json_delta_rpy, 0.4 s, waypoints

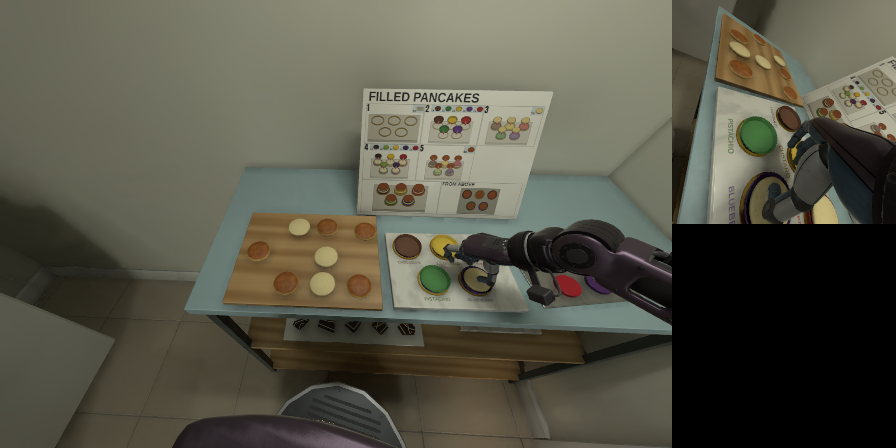R 437 -165 48, 0 0 -100, 47 88 0, 33, tips 13 8 91, 13 70 91, 5 37 59, -8 34 51, -18 34 46. Base. Camera 123 18 508, 61 18 -77, 28 -96 0

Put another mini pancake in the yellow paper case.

{"arm": {"position": {"x": -16.4, "y": 165.6, "z": 2.6}, "rotation": {"roll": 0.1, "pitch": 0.0, "yaw": 0.0}, "grip": 0.41, "thumb": {"thumb_x": 0.2, "thumb_y": 0.1, "thumb_z": -0.1}, "index": {"index_x": 0.2, "index_y": -0.3, "index_z": 0.0}, "middle": {"middle_x": 0.0, "middle_y": -0.1, "middle_z": 3.7}, "ring": {"ring_x": 0.1, "ring_y": -0.4, "ring_z": 4.1}, "little": {"little_x": 0.8, "little_y": -1.9, "little_z": 3.2}}, "base": {"forward": 0.0, "left": -0.2, "turn_left": 0.0}}
